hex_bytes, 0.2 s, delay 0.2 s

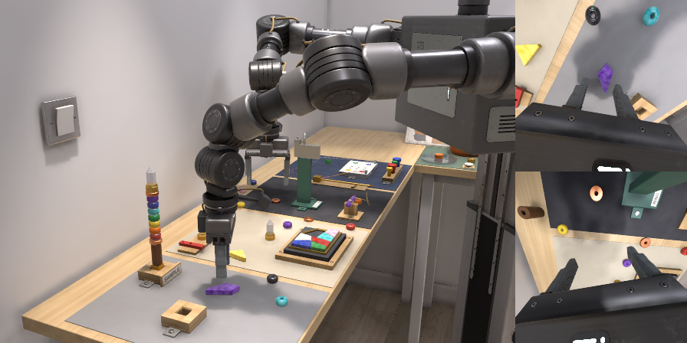R 24 439 1341, 0 100 0, 99 0 -12, 90. L -74 485 934, 0 100 0, -4 0 -100, 46. Base. Camera 542, 0 29 96, 100 1 0

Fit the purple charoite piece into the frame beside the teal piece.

8008008008008008002D97F98168C6800800800952800800800
